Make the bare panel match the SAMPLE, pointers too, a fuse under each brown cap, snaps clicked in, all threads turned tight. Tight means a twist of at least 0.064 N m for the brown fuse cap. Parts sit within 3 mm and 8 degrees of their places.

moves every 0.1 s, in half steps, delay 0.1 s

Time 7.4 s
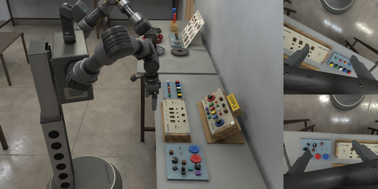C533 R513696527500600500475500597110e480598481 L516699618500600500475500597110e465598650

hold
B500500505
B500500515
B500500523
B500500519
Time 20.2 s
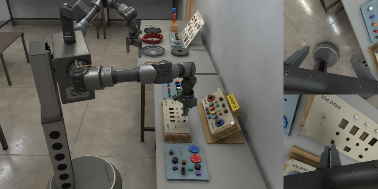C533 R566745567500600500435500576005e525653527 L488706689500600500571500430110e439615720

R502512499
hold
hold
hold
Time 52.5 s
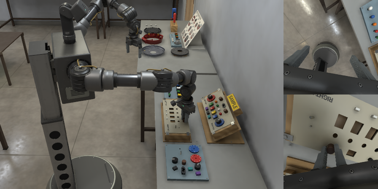C533 R566756568500600500449500586020e526665528 L488705689500600500571500430110e439614720

hold
R500500500500502500510
R500500500500502500507
hold
hold
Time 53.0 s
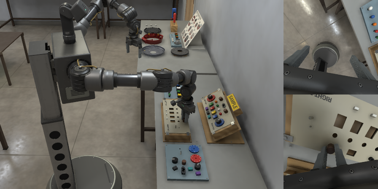C533 R566756568500600500450500586028e526665528 L488705689500600500571500430110e439614720

R500498500
R500490500
R499478498
R497468492500498500500e501470487
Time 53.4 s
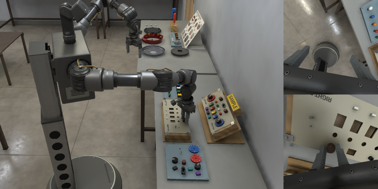C533 R566755568500600500450500587027e526664528 L489706689500600500571500430110e439614720

R496466482500498500489e502460476
R492474460500496500500
R487488437500494500500
R481500407500492500500
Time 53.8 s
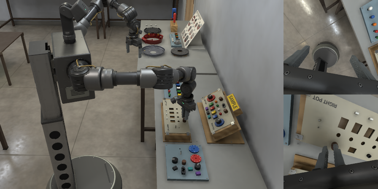C533 R565750563500600500448500586016e526658524 L488705689500600500571500430110e439614720

R477500387500490500500
R474500371500490500500e473488380
R473500363500490500500e464488379
R472500366500488500500e458492386
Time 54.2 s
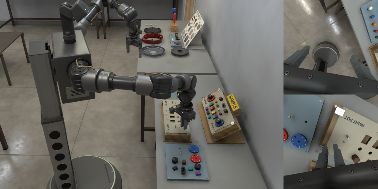C533 R560750541500600500443500582016e522657503 L489705689500600500571500430110e439614720

R474500371500488500500e453494396
R477504391500490500500
R481512409498494501500
R488526438498496501500
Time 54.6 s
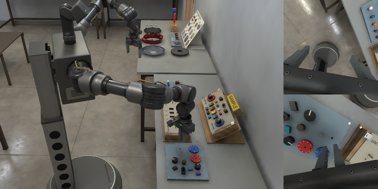C533 R555750517501600500437500578016e513656482 L488705689500600500571500430110e439615720

R492538460
R498536482500498500500
R500528494
hold
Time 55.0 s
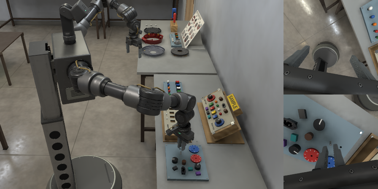C533 R554757509501600500435500576016e510659477 L489705689500600500571500430110e439615720

hold
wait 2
R500500500
R500502500
R500506500
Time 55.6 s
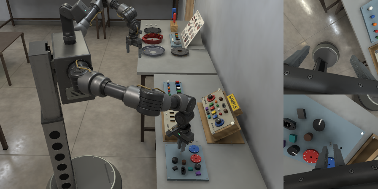C533 R554758509501600500435500576016e510660477 L489706689500600500571500430110e439615720

R500514500
R500520500
R500522500
R500518500
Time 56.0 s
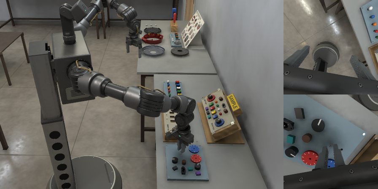C533 R554761509500600500435500576016e511661477 L488705689500600500571500430110e439615720

R500510500
hold
hold
R500500500500500500491
hold
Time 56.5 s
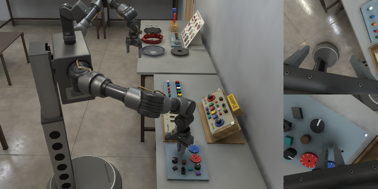C533 R554763509501600500435500576016e511663478 L488705689500600500571500430110e439615720

hold
hold
hold
hold
R498488501
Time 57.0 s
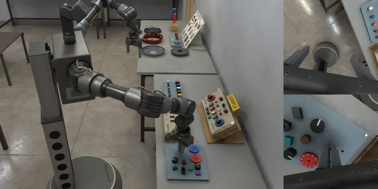C533 R554763509500600500435500576005e511663478 L488705689500600500571500430110e439615720

R498474501
R501448502
R500428506e497458497
R502422523501498502500e503454509
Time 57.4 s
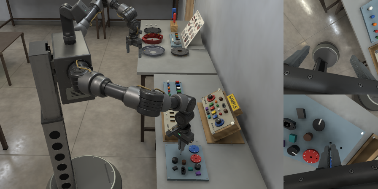C533 R554756510501600500435500576005e510660477 L489706689500600500571500430110e439615720

R505430543501496502500
R510454573498494501500
R514472601500494500500
R516492624500492500500
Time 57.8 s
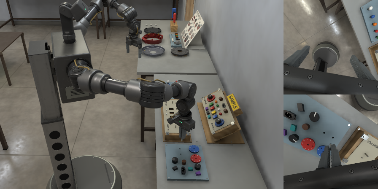C533 R555744520500600500433500574005e512653480 L488705689500600500571500430110e439614720

R517498639500490500500e547498609
R520500646500490500500e543496623
R521498648500490500500e537498634
R519498649500490500500e529504641
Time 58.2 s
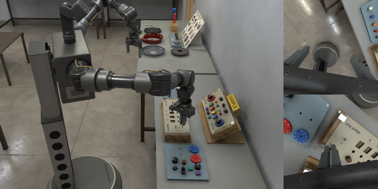C533 R559744547500600500429500570005e521652501 L489706689500600500571500430110e439614720

R519498649500490500500e519506642
R518500647500490500500e508508648
R519500644500490500500
R518500630501490497500
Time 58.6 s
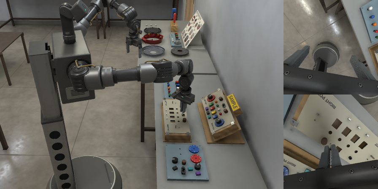C533 R563743576499600500424500565005e525653529 L489705689500600500571500430110e439614720

R514502614501492497500
R512508585
R509516559500496500500
R507524530
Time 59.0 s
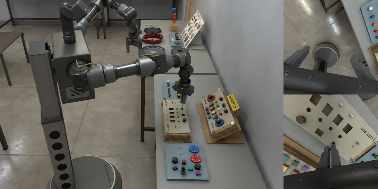C533 R566744597500600500421500562005e522657556 L488706689500600500571500430110e439614720

R502522512
R503514501
R500506500
hold
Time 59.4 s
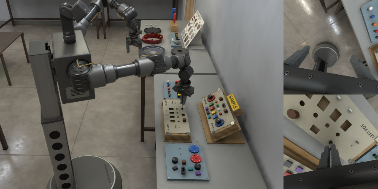C533 R567748600500600500421500561005e519661563 L489706689500600500571500430110e439614720

hold
hold
hold
R499504498
R499508498
